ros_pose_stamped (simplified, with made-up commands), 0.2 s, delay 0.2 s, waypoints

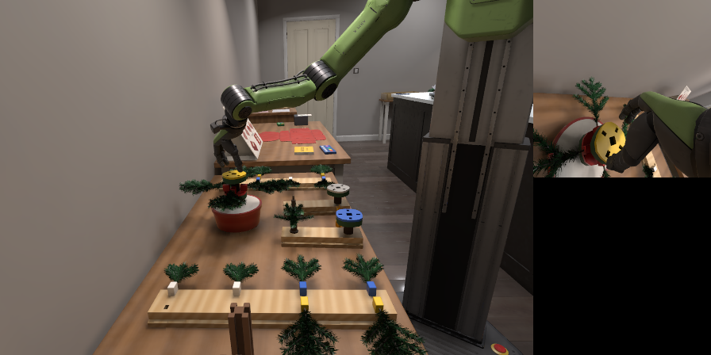R 381 -567 920, -23 4 -97, -21 -98 1, 68, tips 15 5 125, 24 87 125, 6 88 125, -10 41 66. Base. Camera 985 59 1170, -73 -60 -32, -62 79 -5
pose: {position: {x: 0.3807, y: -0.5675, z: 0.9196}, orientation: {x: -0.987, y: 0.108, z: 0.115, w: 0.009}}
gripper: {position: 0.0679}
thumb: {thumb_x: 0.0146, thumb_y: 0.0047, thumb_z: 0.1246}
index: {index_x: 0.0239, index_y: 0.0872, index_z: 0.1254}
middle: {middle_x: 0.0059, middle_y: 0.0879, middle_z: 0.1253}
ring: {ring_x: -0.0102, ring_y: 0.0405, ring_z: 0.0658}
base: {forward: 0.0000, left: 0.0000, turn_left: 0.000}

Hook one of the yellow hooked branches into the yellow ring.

pose: {position: {x: 0.3816, y: -0.5718, z: 0.9416}, orientation: {x: -0.989, y: 0.102, z: 0.105, w: -0.013}}
gripper: {position: 0.0375}
thumb: {thumb_x: 0.0146, thumb_y: 0.0198, thumb_z: 0.1246}
index: {index_x: 0.0239, index_y: 0.0688, index_z: 0.1254}
middle: {middle_x: 0.0059, middle_y: 0.0697, middle_z: 0.1254}
ring: {ring_x: -0.0103, ring_y: 0.0409, ring_z: 0.0657}
base: {forward: 0.0000, left: 0.0000, turn_left: -0.001}
